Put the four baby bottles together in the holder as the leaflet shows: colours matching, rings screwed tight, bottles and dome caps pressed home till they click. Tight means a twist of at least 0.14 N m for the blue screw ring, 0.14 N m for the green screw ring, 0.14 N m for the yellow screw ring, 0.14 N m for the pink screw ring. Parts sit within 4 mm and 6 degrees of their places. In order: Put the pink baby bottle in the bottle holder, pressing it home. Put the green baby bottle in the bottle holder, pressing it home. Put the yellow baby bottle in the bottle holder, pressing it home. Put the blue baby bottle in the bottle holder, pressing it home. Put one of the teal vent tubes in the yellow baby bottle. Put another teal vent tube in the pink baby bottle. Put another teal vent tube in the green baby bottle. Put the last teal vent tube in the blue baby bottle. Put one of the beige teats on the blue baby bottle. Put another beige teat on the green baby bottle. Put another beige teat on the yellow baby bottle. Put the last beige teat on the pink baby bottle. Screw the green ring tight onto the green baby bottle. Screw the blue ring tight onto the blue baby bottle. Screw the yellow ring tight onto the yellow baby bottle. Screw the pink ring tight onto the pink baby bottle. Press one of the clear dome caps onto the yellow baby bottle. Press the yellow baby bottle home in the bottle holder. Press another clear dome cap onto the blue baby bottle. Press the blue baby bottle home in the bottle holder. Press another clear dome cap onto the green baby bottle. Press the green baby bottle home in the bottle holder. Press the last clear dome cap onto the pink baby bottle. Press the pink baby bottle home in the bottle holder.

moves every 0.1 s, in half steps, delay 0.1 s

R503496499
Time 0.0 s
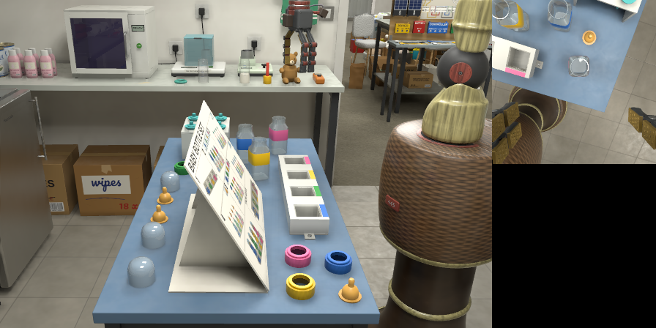C523 R541573622501600500465500594132e623456580

B503504500
B510513500
B520526500
B529537501
B534544501
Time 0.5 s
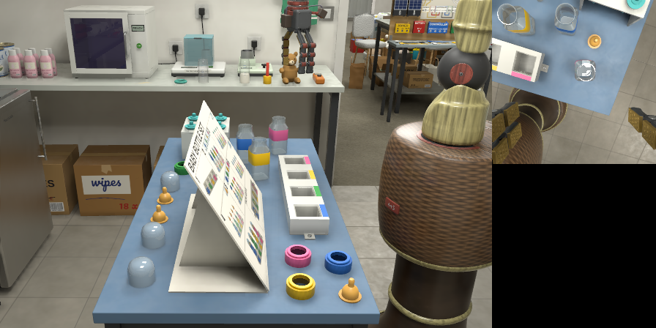C523 R539573615500600499466501594132e621456574

B536547501
B535546500
B531540501
R505498506 B523529501
B512516500
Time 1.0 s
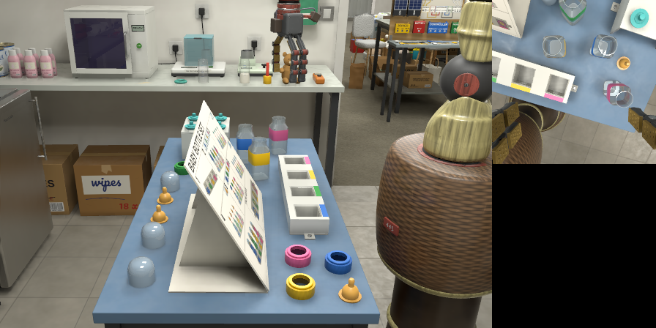C523 R530573587501600500465500594132e613456548

hold
hold
hold
hold
hold
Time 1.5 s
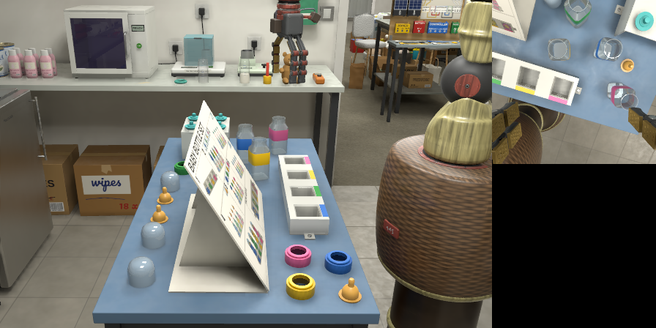C523 R530573586501600500465501594132e612456543

hold
hold
hold
R503506514500500500460
R502518528500502500460
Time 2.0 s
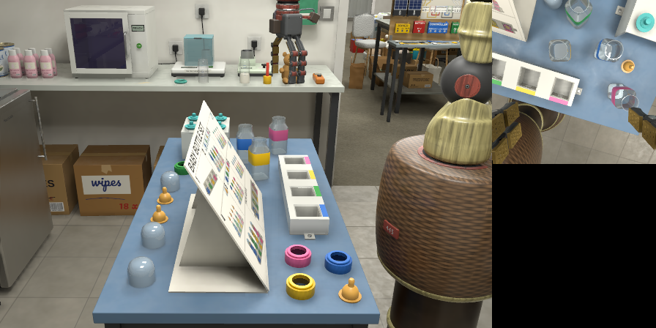C523 R529573585501600500465500594132e612456543

R503534551500502500460
R504544568502502501500
R502552582502504501500
R502556584502504501460
R504558586502504501461
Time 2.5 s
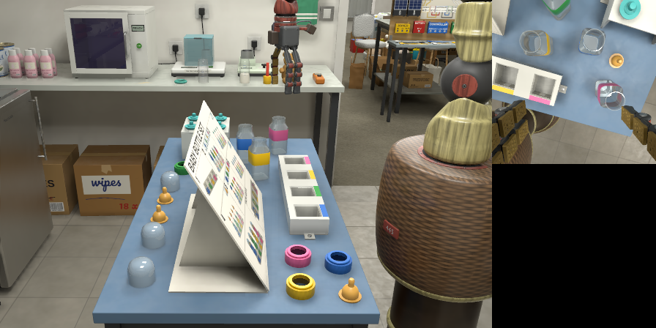C523 R529583601501600499467501595115e604460551

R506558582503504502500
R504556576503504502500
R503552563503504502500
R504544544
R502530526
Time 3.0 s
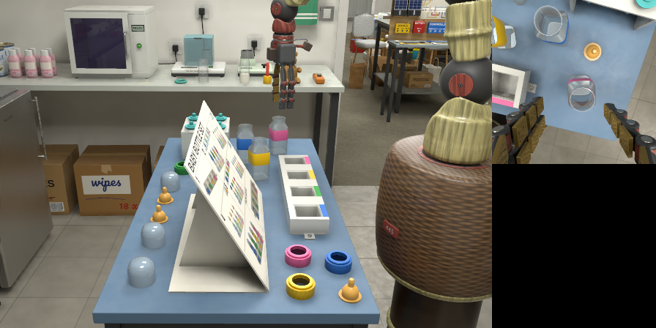C523 R529598620500600499471501596080e595467564

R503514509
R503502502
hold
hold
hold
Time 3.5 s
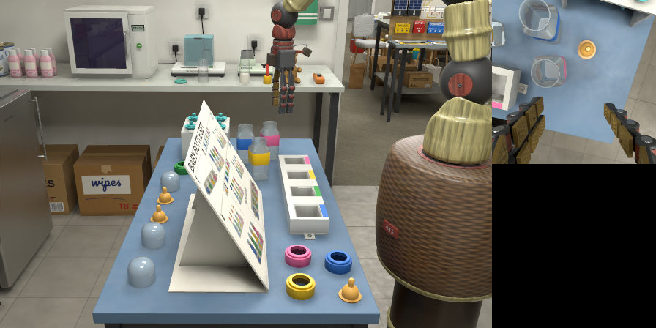C523 R529602622500600500471500596080e593469567

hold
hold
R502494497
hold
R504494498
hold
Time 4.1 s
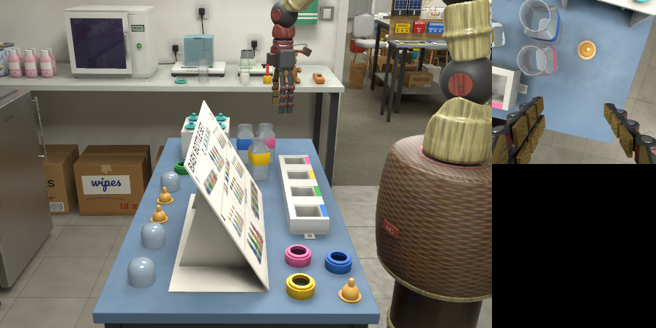C523 R529601622500600500471500596080e593469567

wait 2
R496496485
R486496471500498500500
R472496449500496500500
R464498436500494500500
R463498430500494500500
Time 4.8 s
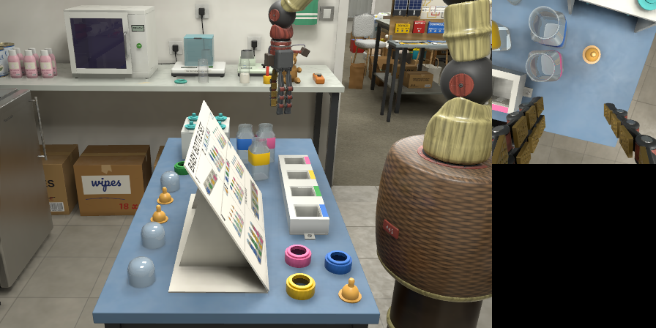C523 R527601617500600500470500595080e592469565

R467498436
R474496450499496502500
R482496466
R493496483
hold
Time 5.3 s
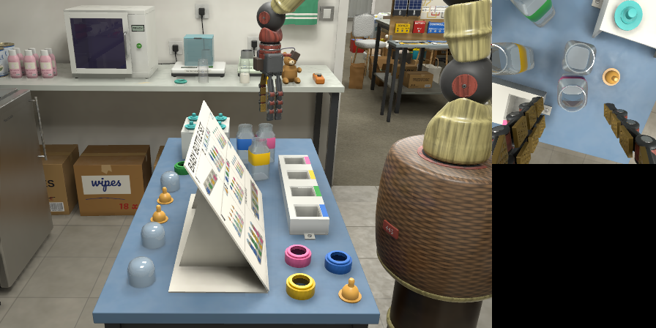C523 R518601603500600501466500594080e589469559

hold
hold
R500510500500506500500
R499528502500510500500
R500556500500510500500
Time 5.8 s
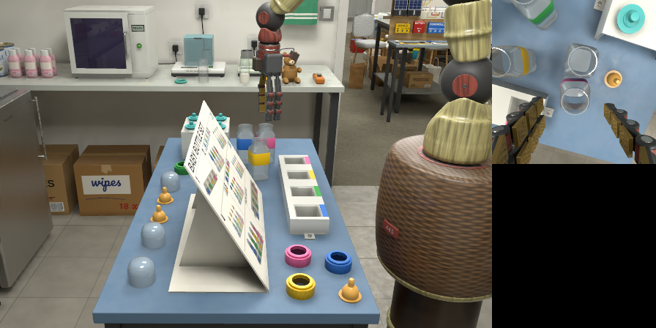C523 R518602602500600500467500594080e589469559

R500574500500506500500
R504576498
R504564498500500500460
R504544498
R504530498
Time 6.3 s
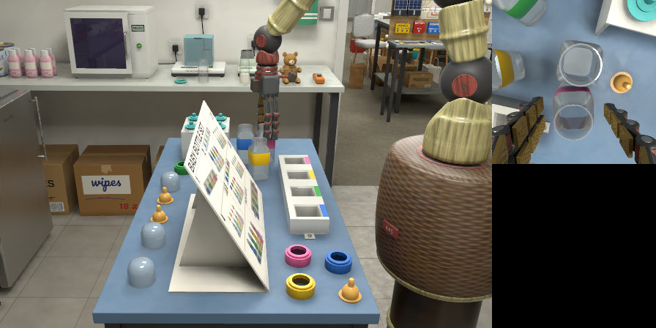C523 R517619603501600500472501596080e581476564

R503512499
hold
hold
hold
hold
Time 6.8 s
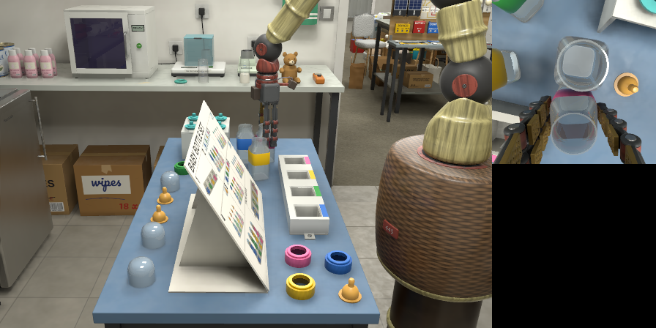C523 R517623603500600500472500596055e579478565

hold
hold
R503480499502502501500
R504458498
R507428493499508502500
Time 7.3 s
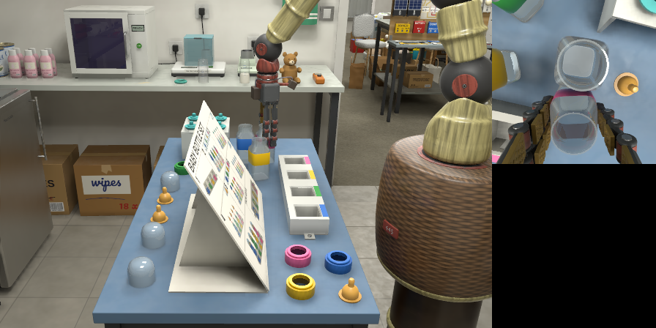C523 R517623603500600500472500596053e580478565

R514412483500514500500
R530412467500518500500
R547428447498520499500
R560458432498520499500
R568486423498520499500
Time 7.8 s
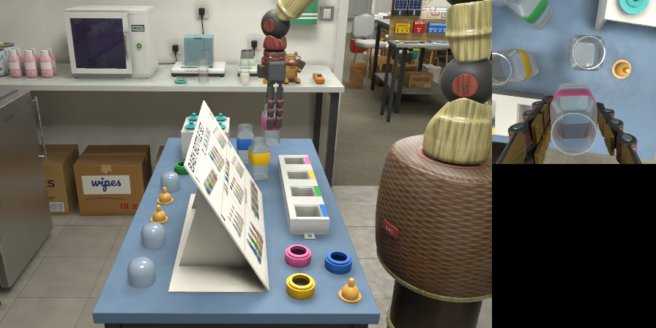C523 R523605597499600501483499599053e592467556

R568510423498518499500
R560518432498516499500
R543522452498512499500
R528522471498508499500
R514514488
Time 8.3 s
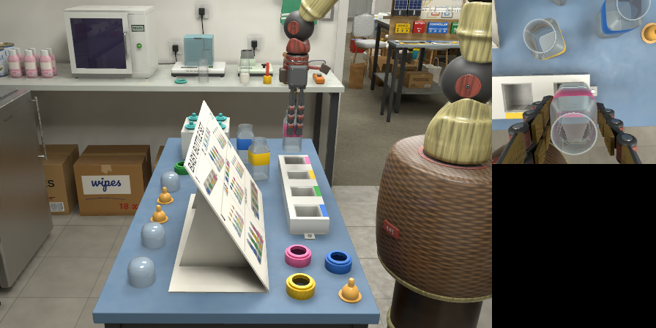C523 R537606580500600501498499600053e603462547

hold
hold
hold
hold
R504514498
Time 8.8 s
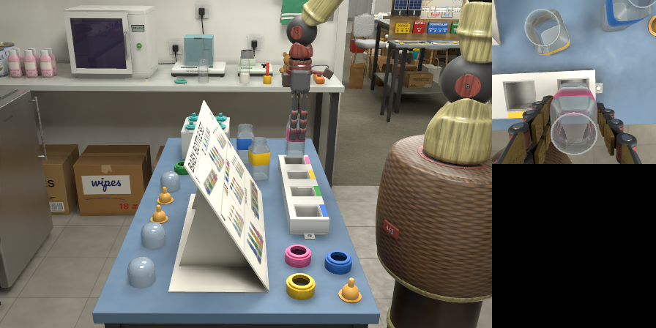C523 R539608579500600500500500600053e603463547

R504534498
R504550498
R501550498
R501540498
R503532499
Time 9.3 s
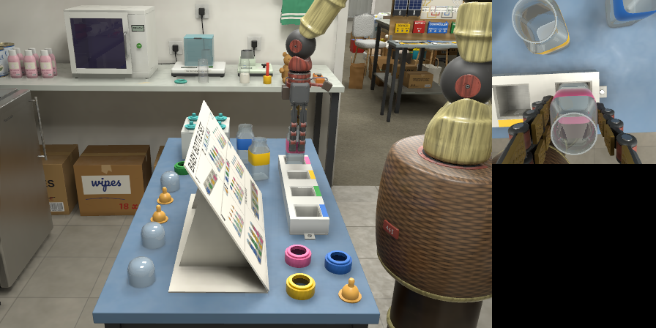C523 R538618578500600500500500600053e597466550

R503522499
R503520499
R504516498
hold
hold
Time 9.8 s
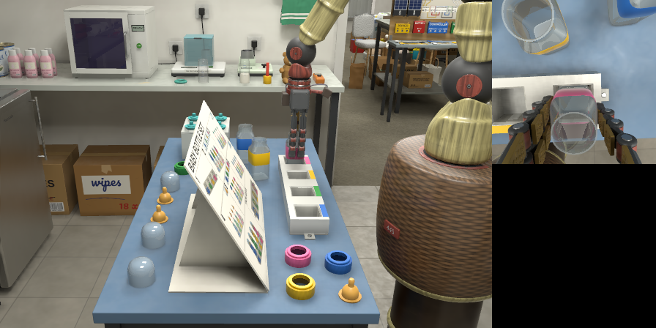C523 R538622578500600500500500600053e593468552

R504510498
R504504498
R504498498
R504494498
R504492498
hold
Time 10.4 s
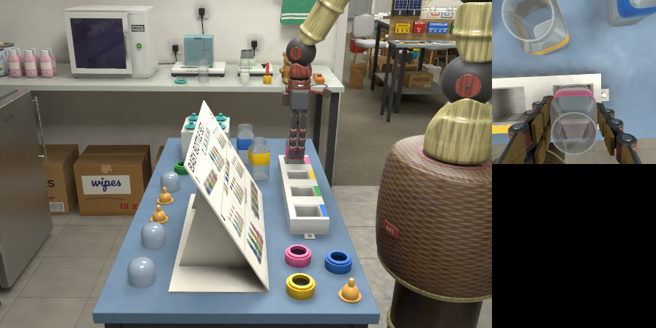C523 R538622578500600500500500600053e594468551

hold
R504494498500500500513
R504496498
hold
hold
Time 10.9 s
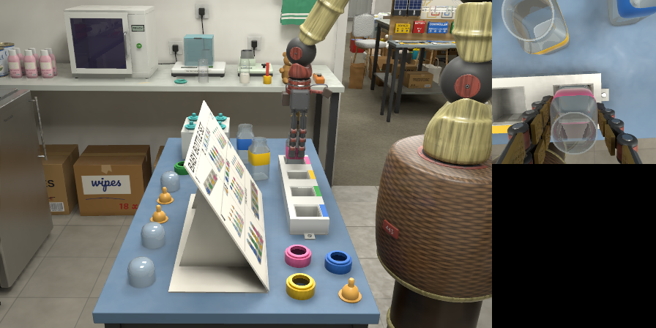C523 R539622578500600500500500600056e594468551

hold
hold
hold
hold
R503478499
R503454499
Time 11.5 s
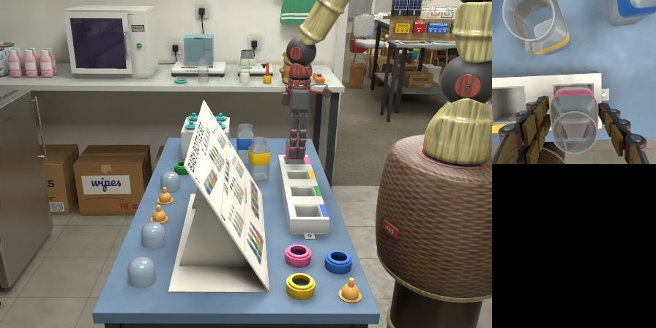C523 R539622578500600500500500600066e594468551

R501424498
R497408498500504500514
R473408496500512500500
R446422494498522499500
R415448492498528499500
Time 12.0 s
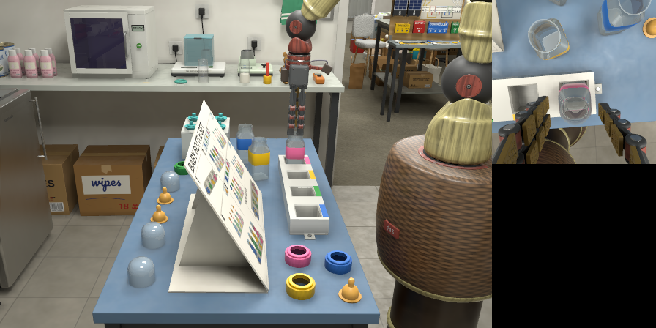C523 R536603578499600500505500600066e604462546

R396468491498530499500
R388486490500532500500
R386492489500532500500
R390498487499532502500
R391502488501530503500
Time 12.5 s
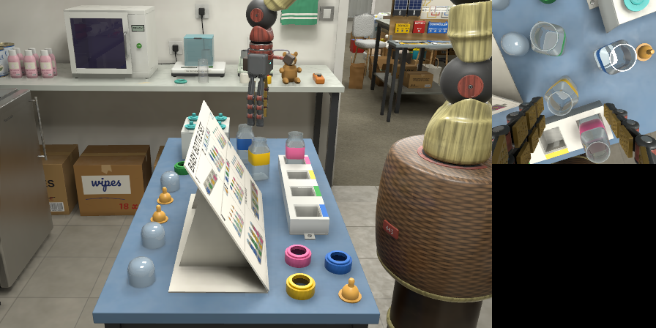C523 R509597576501600500531500595080e590466547

R396506489501528503500
R405510490499526502500
R430514493499520502500
R457516495501512503500
R482510497501506503500
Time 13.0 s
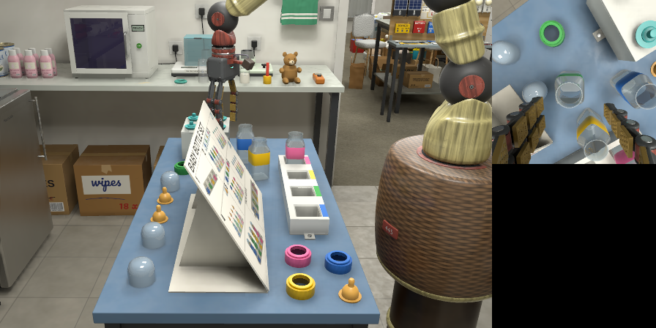C523 R486600574502600500551499586080e572475549

hold
hold
R501514498501502503500
R498534499
R499562497500502500500
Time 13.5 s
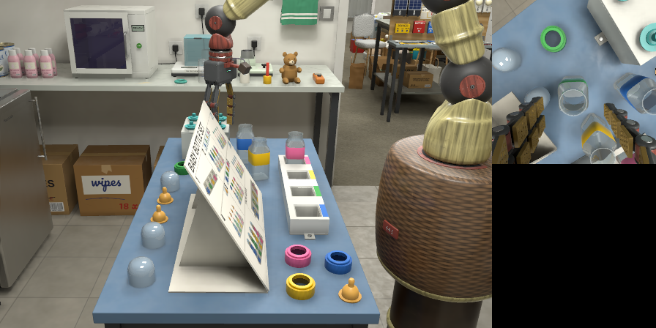C523 R484603574500600500553500585080e570477550

R501574498
R504574498
R503558499501500503460
R504540498
R506528499
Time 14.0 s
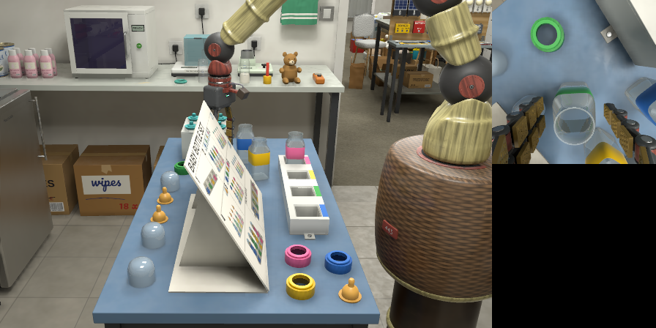C523 R483620574500600500553500584080e563485551

R504512498500500500500
R503504499
hold
hold
hold
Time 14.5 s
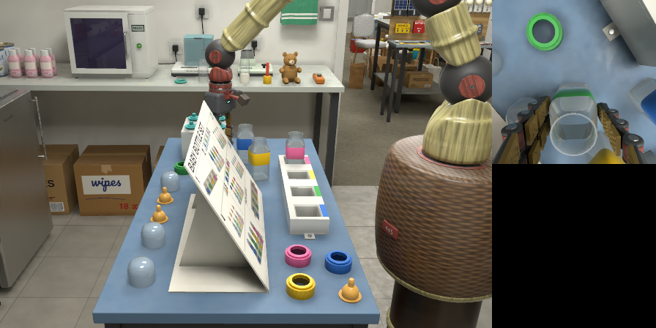C523 R484623574500600500554500584058e561487552

hold
hold
R503478499
R503456499500498500500
R504424498500490500500
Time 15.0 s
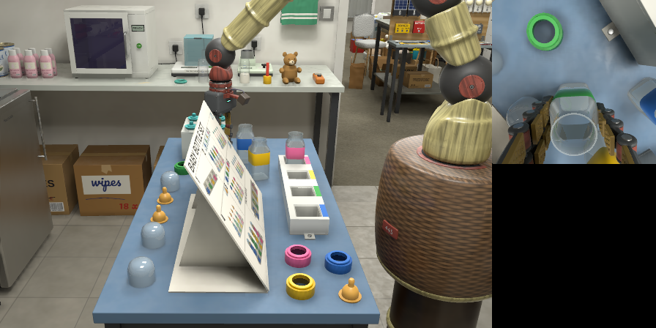C523 R484621574500600500553500585053e562486552

R509406494500482500500
R514392488500476500500
R523392482500474500500
R533398470501474498500
R547410460501474498500
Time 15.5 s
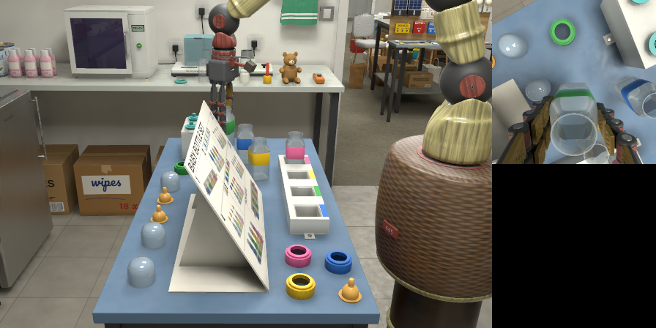C523 R487598571499600500538500593053e572475548

R565434445499474497500
R574456435498474499500
R583484429498474499500
R585506427499474497500
R583524429499474497500
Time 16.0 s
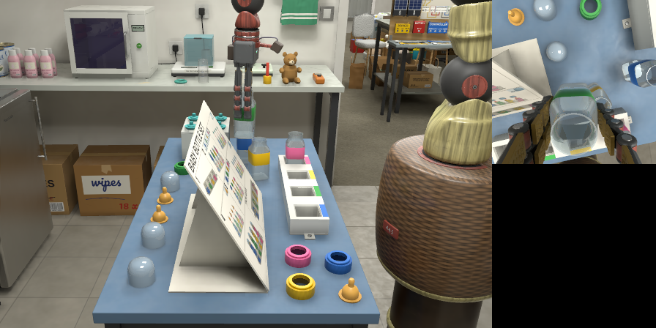C523 R503587557499600500516500599053e590464540

R580532431498476499500
R580538431498482499500
R581540432498488499500
R580540434
R577542434
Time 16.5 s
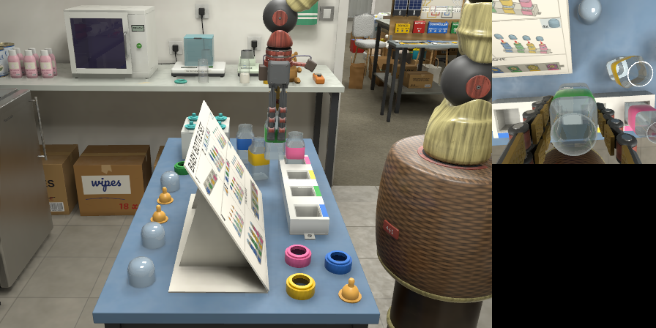C523 R523596540500600501500499600053e602460534

R571542440
R564540447
R546534461
R529526476
R514514490
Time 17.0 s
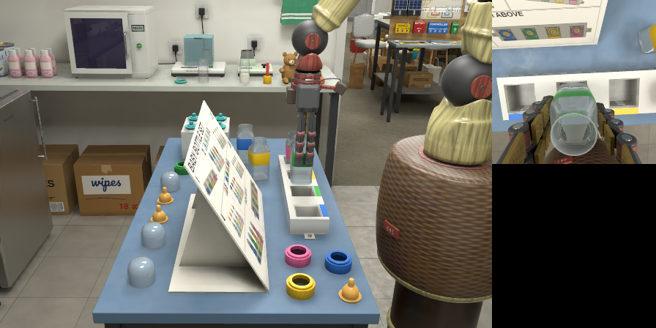C523 R538607526500600501500499600053e608460530

hold
hold
hold
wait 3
R501498503
hold
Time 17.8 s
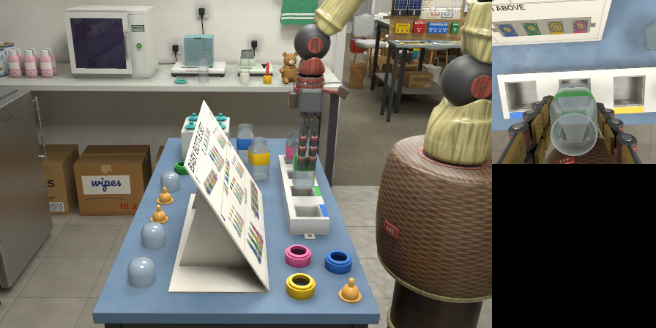C523 R539608526500600500500500600053e608461530

hold
hold
R503516502
R504536505
R502552504
R501550503
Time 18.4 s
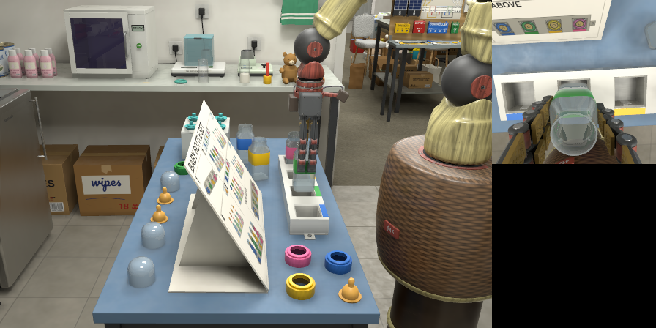C523 R539612526500600500500500600053e605462530

R502542501
R504532501
R503524499
R503520499
R502518501
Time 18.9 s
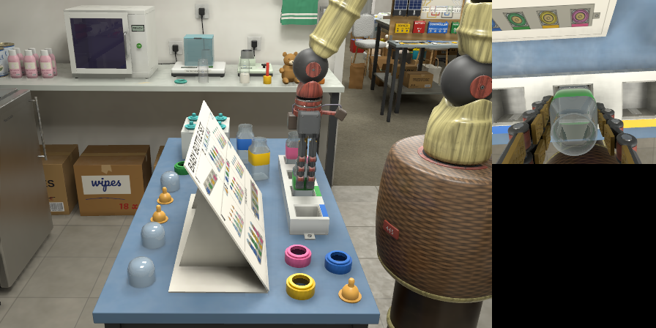C523 R539622526500600500500500600053e597466529

hold
hold
R503512502
R503506502
R502500501
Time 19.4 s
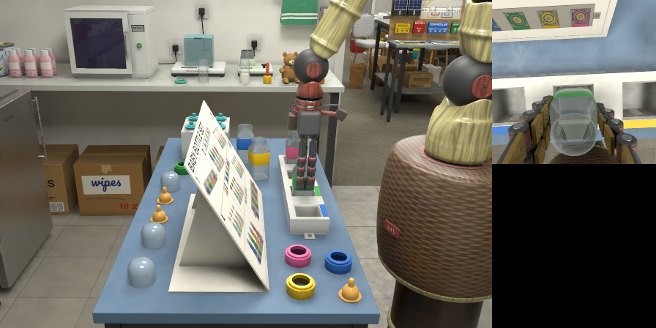C523 R539622526500600500500500600053e596466529

R502496501
R502494501
R502492501
hold
hold
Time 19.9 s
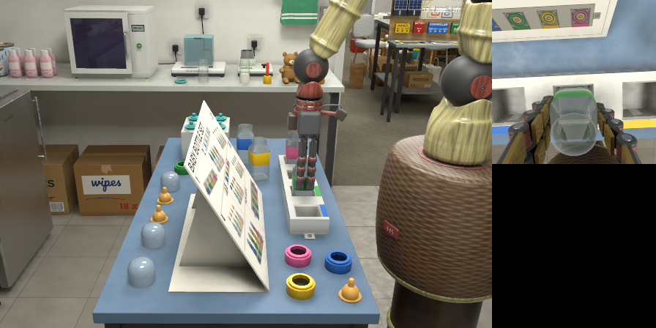C523 R539622526500600500500500600053e597466529

R502494501500500500513
R502496501
hold
hold
hold
hold
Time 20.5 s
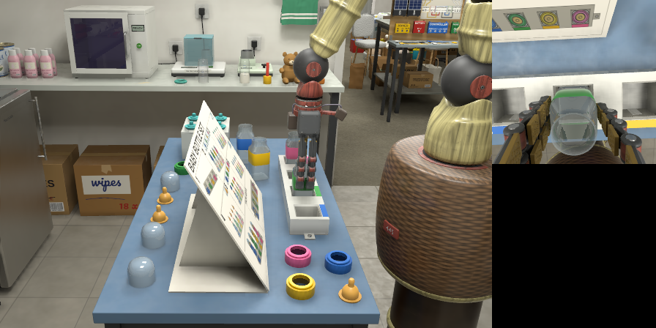C523 R539622526500600500500500600064e597466529

hold
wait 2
R503478502
R502452501500498500514
R502418501
R501396503500496500500
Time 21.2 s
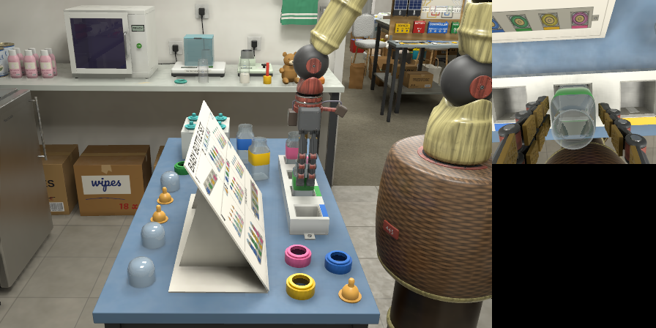C523 R539618526500600500500500600066e600464530

R495384514500492500500
R485388529501488498500
R467410555501484498500
R451438581501482498500
R440474597501482498500
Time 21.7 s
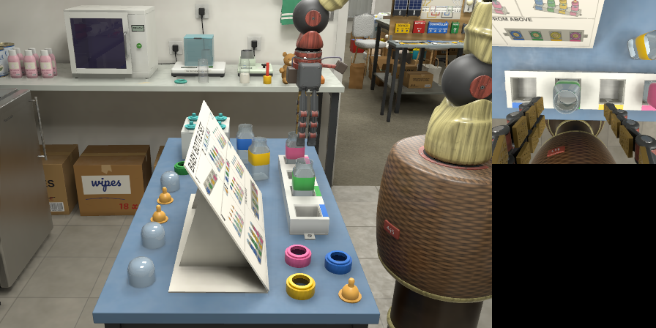C523 R536593532499600500491500600080e616457531

R438504603501484498500
R440524604501484498500
R443532604502482501500
R446536599503484502500
R451538588503486502500
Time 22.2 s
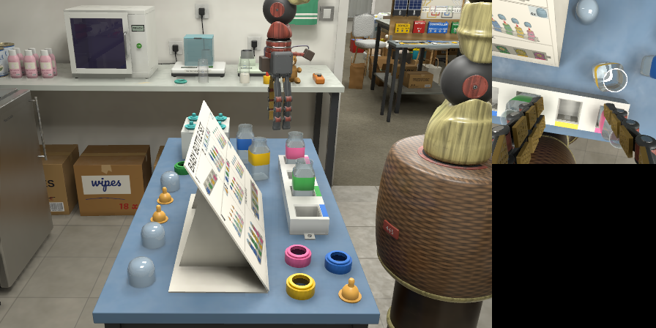C523 R520593556501600499476501597080e601460539

R464534563502488501500
R478530538502492501500
R492518519
hold
hold
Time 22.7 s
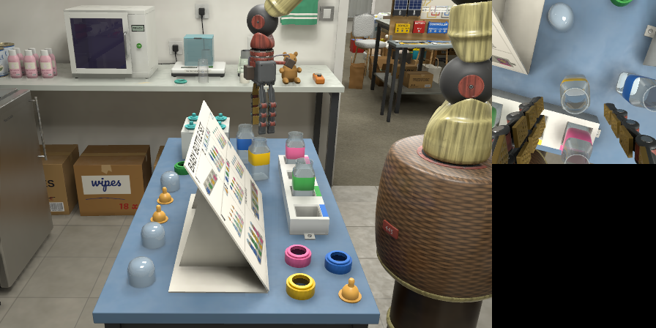C523 R512601570501600499468501595080e590466546

hold
hold
hold
hold
R502496497
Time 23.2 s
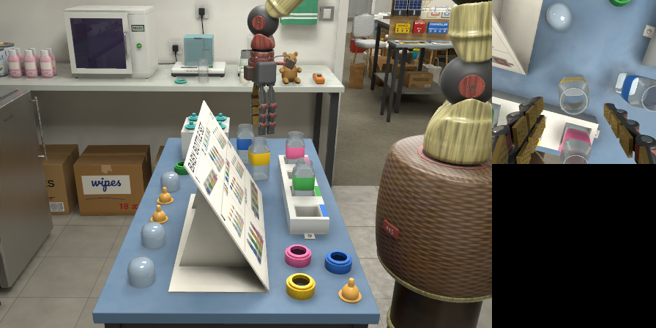C523 R512601570500600500468500595080e590466546

hold
hold
hold
R501514498500498500500
R500534500
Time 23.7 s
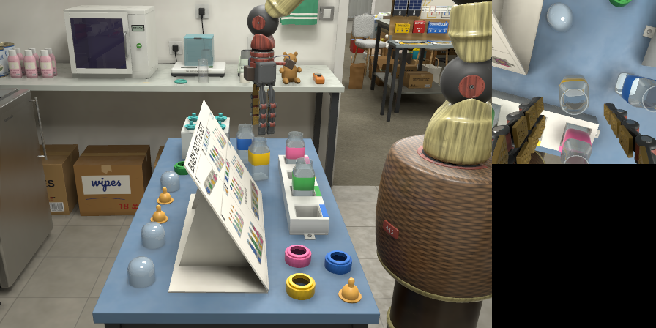C523 R512601570500600500468500595080e590466546

R501560498
R500574500
R504574498
R504560498502500501460
R504542498
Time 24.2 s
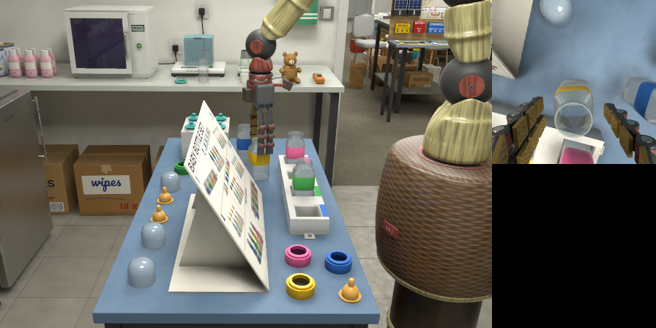C523 R511618570501600500467501595080e581472548

R504528498
R503514499
hold
hold
hold
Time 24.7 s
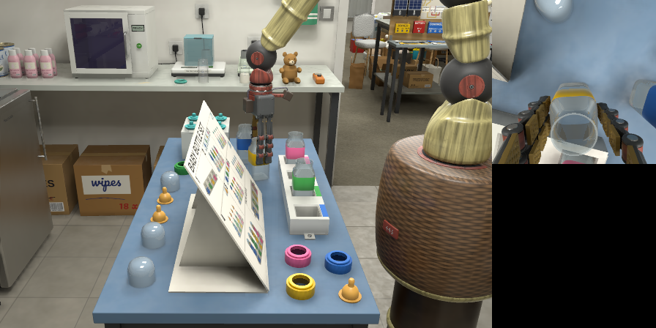C523 R512623570500600500467500595057e578476549

hold
hold
hold
R503480499
R504460498499502502500
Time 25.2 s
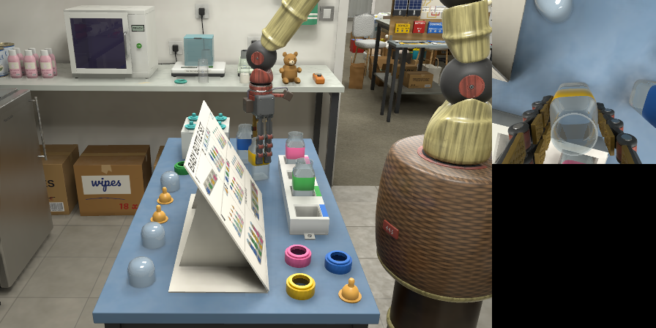C523 R512623570500600500467500595053e578476549

R510432492499508502500
R522418486500516500500
R543422474500522500500
R562440460500524500500
R580468448499524497500
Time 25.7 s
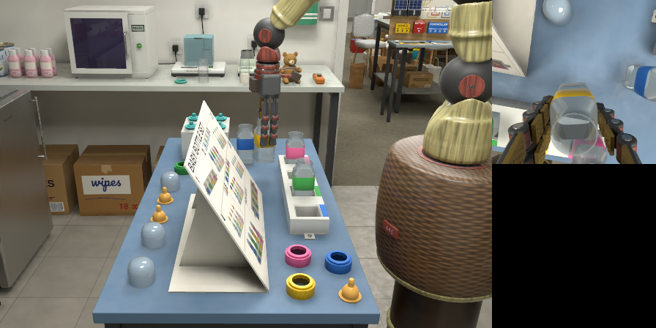C523 R517608567499600500479500598053e589468545

R586484446499522497500
R584500446498522499500
R574506454498520499500
R553514466498514499500
R533518481498508499500
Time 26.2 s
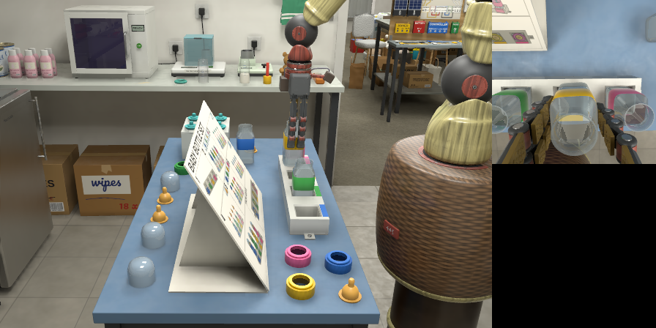C523 R536606554499600501497499600053e606461538

R513512492498504499500
hold
hold
hold
hold
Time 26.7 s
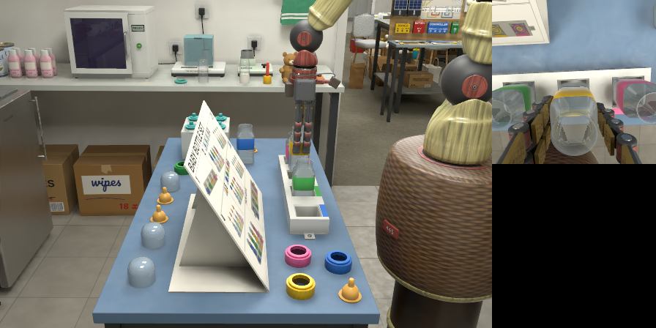C523 R539608552500600500500500600053e606461538

hold
R503516499
R503536499
R504552501
R503550499
